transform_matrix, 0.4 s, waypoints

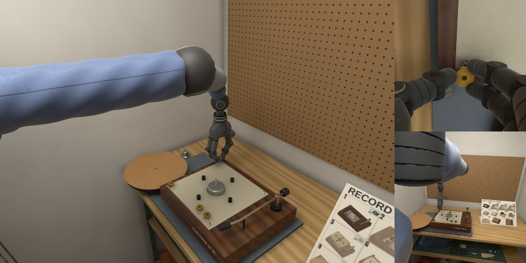R 963 -268 126, 0 0 -100, -96 28 0, 11, tips 0 -16 176, 15 18 178, -15 18 177. Base. Camera 121 -862 796, 67 58 -47, 63 -77 -5
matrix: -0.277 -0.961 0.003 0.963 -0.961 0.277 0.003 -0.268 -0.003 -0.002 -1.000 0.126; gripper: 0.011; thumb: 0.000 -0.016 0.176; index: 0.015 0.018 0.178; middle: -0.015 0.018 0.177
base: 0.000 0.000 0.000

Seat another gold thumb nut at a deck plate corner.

matrix: -0.277 -0.961 0.003 0.961 -0.961 0.277 0.003 -0.277 -0.003 -0.002 -1.000 0.126; gripper: 0.000; thumb: 0.000 -0.003 0.171; index: 0.015 0.008 0.174; middle: -0.015 0.009 0.174
